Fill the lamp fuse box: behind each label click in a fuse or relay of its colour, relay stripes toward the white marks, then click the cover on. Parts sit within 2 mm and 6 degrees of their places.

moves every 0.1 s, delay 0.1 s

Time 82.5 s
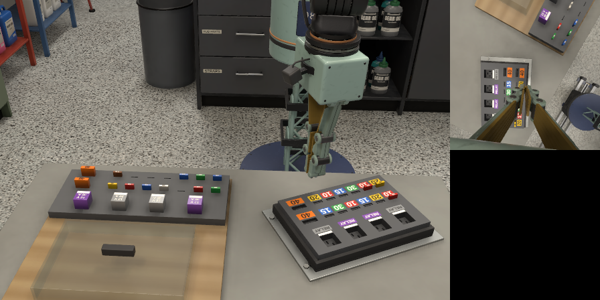C533 R549637446499600501469499595003e561468527

R550507490499496498500
R547509490500497499500
R539510492500498499500
R530512494
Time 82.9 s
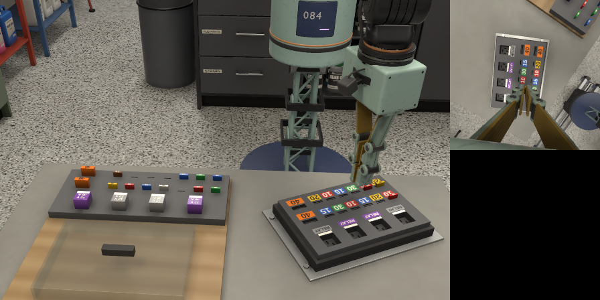C533 R568639442499600501464499593003e571471525

R517512496
R507511498
hold
R499501501
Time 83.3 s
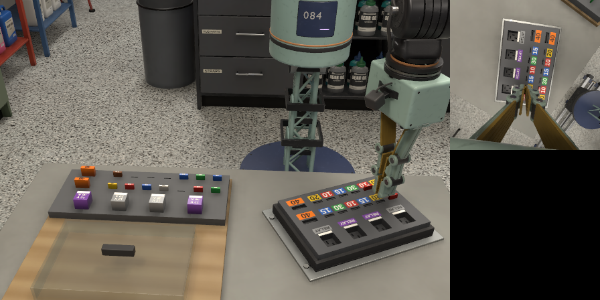C533 R577645440499600501463499593003e576476523

hold
hold
R500503499
R500506499
